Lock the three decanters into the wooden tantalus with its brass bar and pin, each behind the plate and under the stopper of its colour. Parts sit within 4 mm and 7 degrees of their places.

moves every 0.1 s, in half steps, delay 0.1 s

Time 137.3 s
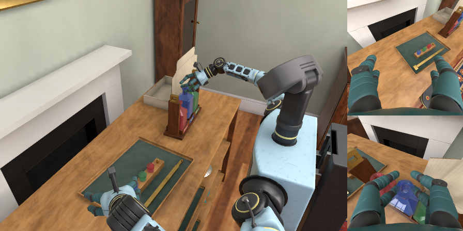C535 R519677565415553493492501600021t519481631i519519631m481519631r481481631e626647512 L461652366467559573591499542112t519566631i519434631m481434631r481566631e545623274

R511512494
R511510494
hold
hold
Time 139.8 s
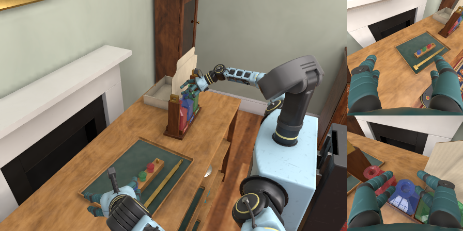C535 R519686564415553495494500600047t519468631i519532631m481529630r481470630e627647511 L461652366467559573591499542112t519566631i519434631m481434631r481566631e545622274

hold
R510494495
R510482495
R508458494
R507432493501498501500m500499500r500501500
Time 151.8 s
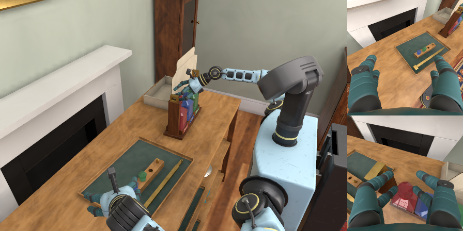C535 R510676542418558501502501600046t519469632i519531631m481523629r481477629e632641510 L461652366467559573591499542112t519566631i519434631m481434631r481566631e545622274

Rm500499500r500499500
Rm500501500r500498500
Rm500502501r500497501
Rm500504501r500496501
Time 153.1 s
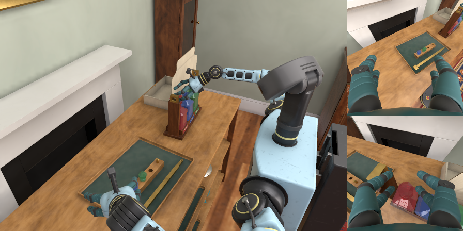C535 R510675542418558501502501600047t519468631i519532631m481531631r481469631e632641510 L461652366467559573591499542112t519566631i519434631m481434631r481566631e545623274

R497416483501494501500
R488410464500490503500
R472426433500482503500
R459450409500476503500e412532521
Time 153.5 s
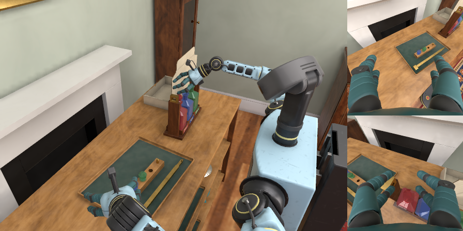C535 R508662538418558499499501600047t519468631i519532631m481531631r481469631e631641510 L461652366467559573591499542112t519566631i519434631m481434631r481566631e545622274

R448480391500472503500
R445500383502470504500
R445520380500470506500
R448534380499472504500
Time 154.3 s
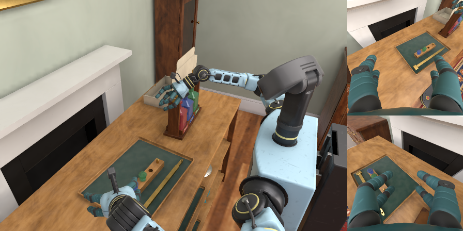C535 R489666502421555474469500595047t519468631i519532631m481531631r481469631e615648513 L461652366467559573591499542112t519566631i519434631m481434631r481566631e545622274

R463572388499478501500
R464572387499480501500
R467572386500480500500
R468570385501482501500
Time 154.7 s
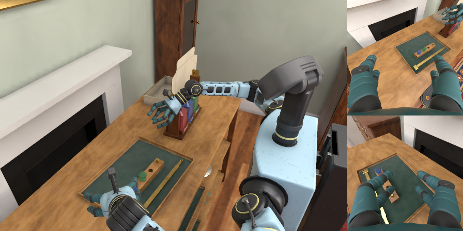C535 R482678484424555464458501591047t519468631i519532631m481531631r481469631e606655513 L461652366467559573591499542112t519566631i519434631m481434631r481566631e545622274

R469572384501482501500
R472572383500484500500
R472572383500484500500
R475574386500484500500
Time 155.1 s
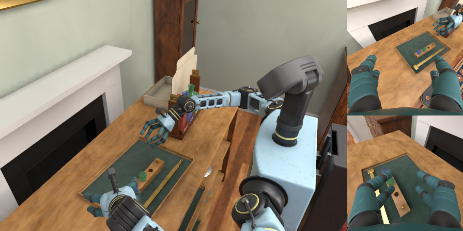C535 R476689466428555457449500586047t519468631i519532631m481531631r481469631e596662510 L461652366467559573591499542112t519566631i519434631m481434631r481566631e545622274

R477578390500484500500
R481578400501486501500
R486566421501490501500
R493552446500494500500
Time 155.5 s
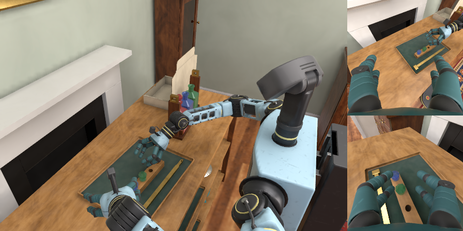C535 R471702448432555451441500581047t519468631i519532631m481531631r481469631e586669504 L461652366467559573591498542112t519566631i519434631m481434631r481566631e545622274

R499532472500496500500
R502516486
hold
hold
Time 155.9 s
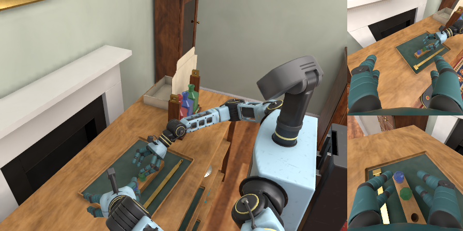C535 R470707443434555449439500579047t519468631i519532631m481531631r481469631e582672501 L461652366467559573591498542112t519566631i519434631m481434631r481566631e545622274

hold
R507500498
hold
R507510501501502499500t500502499i500497500m500498500r500503500
R506526503t500506499i500492499m500492499r500508499
R507542504503502500500t500502500i500498500m500498500r500502500
R507548501t500505499i500493499m500493499r500507499
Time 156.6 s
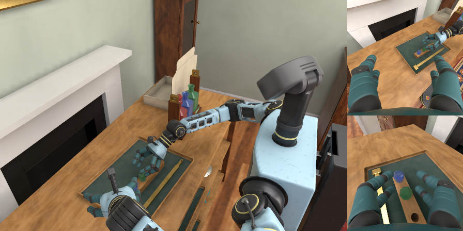C535 R470708444434555449440500580043t519470631i519529631m481529631r481471631e582673500 L461652366467559574591498542112t519566631i519434631m481434631r481566631e545622274

R507542501t500501500i500498500m500498500r500502500
R507528498t500505499i500493499m500493499r500507499
Rt500499501i500502501m500502501r500498501
hold
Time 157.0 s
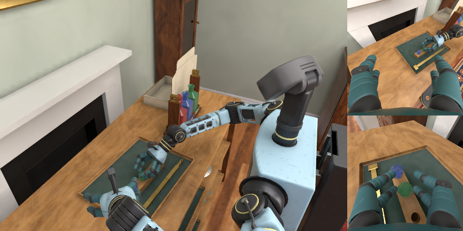C535 R470715444433555450440500580034t519474630i519524630m481524630r481476630e582675499 L461652366467559573591498542112t519566631i519434631m481434631r481566631e545622274

Rt500504501i500497501m500502501r500498501
Rt500505500
Rt500503500i500498500m500499500r500501500
R507498498501500499500t500503499i500494499m500492499r500508499
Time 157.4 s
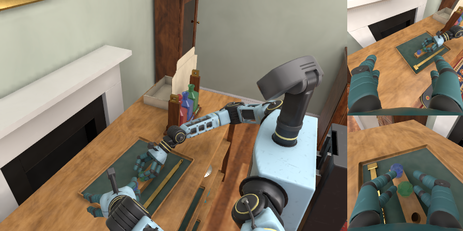C535 R470716444433555450440500580029t519477631i519523631m481526631r481474631e582675499 L461652366467559573591498542112t519566631i519434631m481434631r481566631e545622274

Rt500501500i500499500m500495500r500505500
Rt500504499i500495499m500496499r500504499
Rt500506498i500491497m500492497r500509497
R506500497t500499500i500501500m500497499r500503499
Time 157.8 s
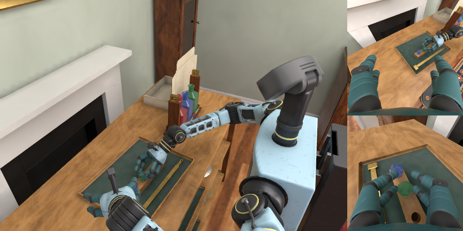C535 R470715444434556450440500580024t519479631i519520631m481524631r481477631e582675499 L461652366467559574591498542112t519566631i519434631m481434631r481566631e545622274

R506490497t500498501m500497500r500503500
R506474497m500496500
R506458500m500495500r500504500
R507450498
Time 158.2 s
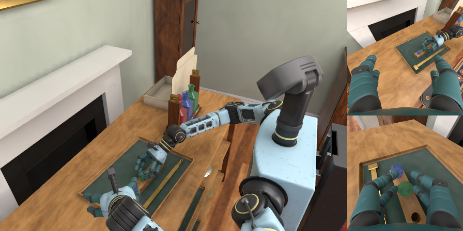C535 R470714444434556450440500580023t519480631i519519631m481523631r481477632e582675499 L461652366467559574591498542112t519566631i519434631m481434631r481566631e545622274

R506454497m500495499r500505499
Rm500494499
Rr500506498
hold
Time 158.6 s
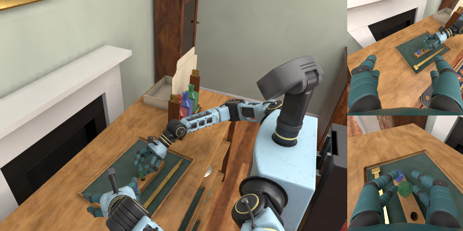C535 R470707444434556450440500580024t519479631i519520631m481523632r481477632e582672501 L461652366467559574591498542112t519566631i519434631m481434631r481566631e545622274

R506498500m500493498r500507498
hold
R507498501500502500500r500507498
R509492511500504500500m500492498r500508498
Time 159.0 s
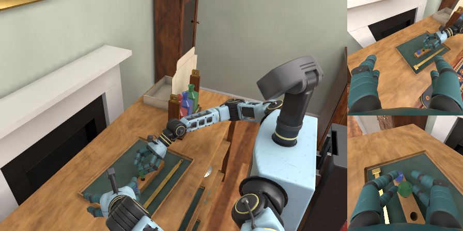C535 R470706444434556450440500580024t519479631i519520631m481523632r481477632e582672501 L461652366467559574591498542112t519566631i519434631m481434631r481566631e545622274

R514482526500508500500
R519462556501512501500
R524444580500518503500m500491498r500509498e518470522
R527430602500522503500m500491497
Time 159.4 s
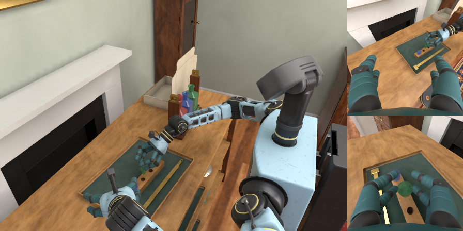C535 R472703450431556453444500583024t519479631i519520631m481523632r481477632e584671503 L461652366467559574591498542112t519566631i519434631m481434631r481566631e545622274

R530422614499526501500
R531420619499528501500r500510497
R531418619499528501500m500490497
R529418621499528501500
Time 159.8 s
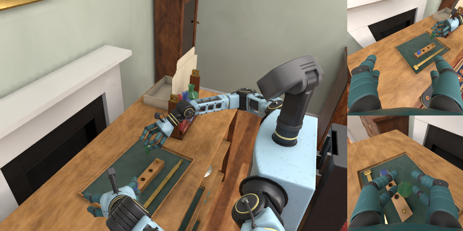C535 R476690468425554463456500590024t519479631i519520631m481522631r481477632e594663509 L461652366467559574591498542112t519566631i519434631m481434631r481566631e545622274

R528418622499530501500r500511497
R528416622500532503500
R528418622500534503500m500489497
R528418622501538501500r500512496
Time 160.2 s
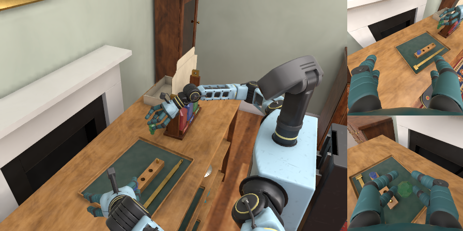C535 R480677488419554475471500596024t519479631i519520631m481522631r481477632e604656512 L461652366467559574591498542112t519566631i519434631m481434631r481566631e545622274

R525418622500540500500
R526422624500542500500
R529426624500544500500m500488496r500512496
R537434628501544501500r500513496
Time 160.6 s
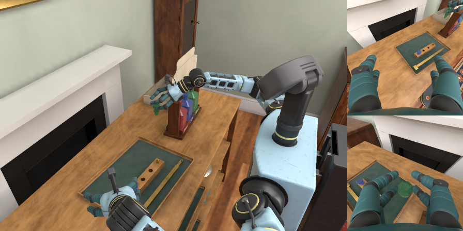C535 R483665508416554493492500600024t519480631i519520631m481522631r481478631e610650513 L461652366467559574591498542112t519566631i519434631m481434631r481566631e545622274

R546446629501544501500
R556460630501544501500m500487496
R566472631500546500500
R573484629500544500500
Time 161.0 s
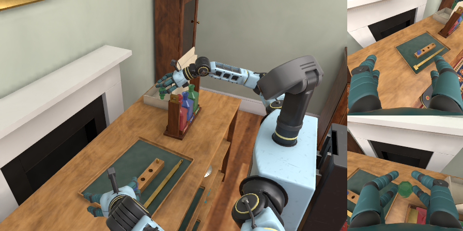C535 R490656529417554514516499599024t519480631i519520631m481522631r481478631e615647513 L461652366467559574591498542112t519566631i519434631m481434631r481566631e545622274

R579492626500544500500r500514496
R584500623500542500500m500486496
R587508620500540500500
R591514619500540500500
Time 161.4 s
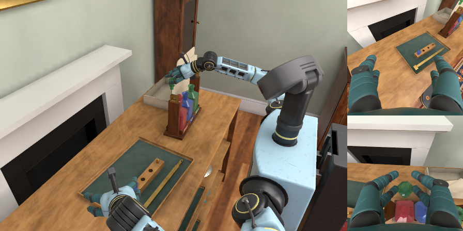C535 R502655550423554532539500592024t519480631i519520631m481522631r481478631e622644512 L461652366467559573591498542112t519566631i519434631m481434631r481566631e545622274

R593518617500540500500m500485496r500515496
R594524616500540500500
R593528615500538500500m500485495
R588536608501536499500r500515495
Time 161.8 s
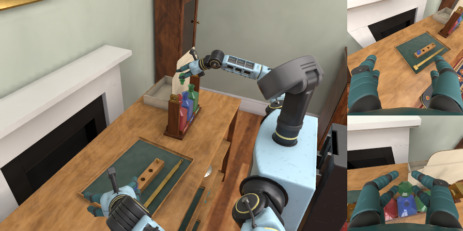C535 R517658569431555548557500582024t519480631i519520631m481522632r481478632e629641511 L461652366467559573591499542112t519566631i519434631m481434631r481566631e545622274

R581544598501532499500m500484495
R565544574501526499500r500516495
R545538551500518500500
R529524527
